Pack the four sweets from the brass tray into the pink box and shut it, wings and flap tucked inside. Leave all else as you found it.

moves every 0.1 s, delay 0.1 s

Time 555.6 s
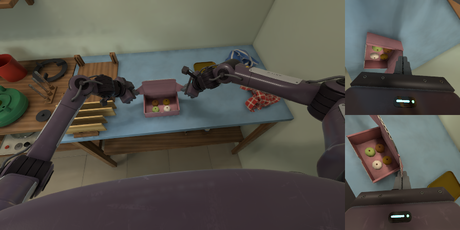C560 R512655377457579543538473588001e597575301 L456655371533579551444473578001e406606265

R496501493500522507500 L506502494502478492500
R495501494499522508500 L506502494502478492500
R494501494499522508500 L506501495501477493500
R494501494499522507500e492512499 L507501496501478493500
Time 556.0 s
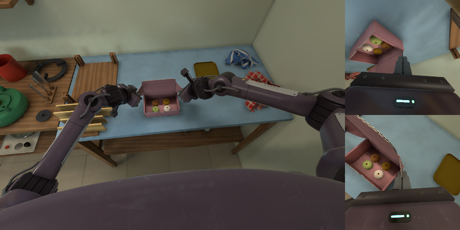C560 R510656375466575556570480569001e598581297 L458656369521575562417480553001e408613256

R493501495499522507500e490511501 L508501497501478492500
R493501496500522508500 L508501497501478492500
R493500496500522508500 L508500497501478493500
R492501496501522508500 L509501498503478493500
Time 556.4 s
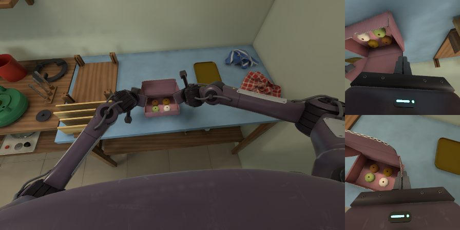C560 R507656373481573566593491536001e593589296 L461656368505573568402491516001e414617251

R492502495503521508500 L509502498506479493500
R493505494508516507500e488503505 L507505496510484494500
R495507493514509506500 L505507495515491497500
R497509492518504505500 L504509493519496500500
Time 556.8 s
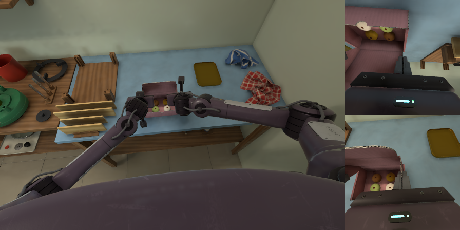C560 R505659371492563578599500511001e588591298 L464659366492562578401500489001e413616253

R500511492521501503500 L503510493521499502500
R501511494521499502500 L502510494521501503500
R501508496516498501500 L501508496516502502500
R500504498510499500500 L501505498510501502500
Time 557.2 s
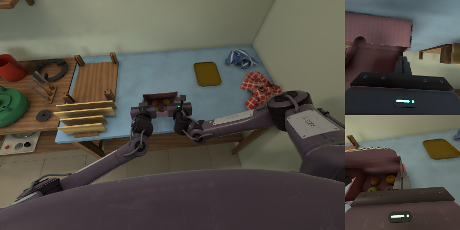C560 R505663369491540591600501509001e579589304 L464663364490540591401501488001e415617252

R500501498505499500500
R500500498
R499499499
hold
L501499499500501500515
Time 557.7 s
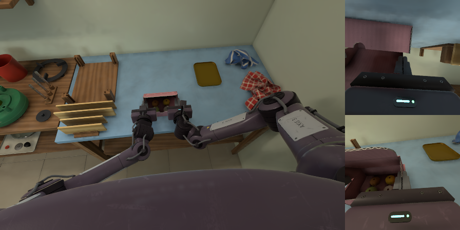C560 R505664368491535593600501510001e574591305 L464664364489534593401501489001e417618252

hold
L501499499500500500500
hold
hold
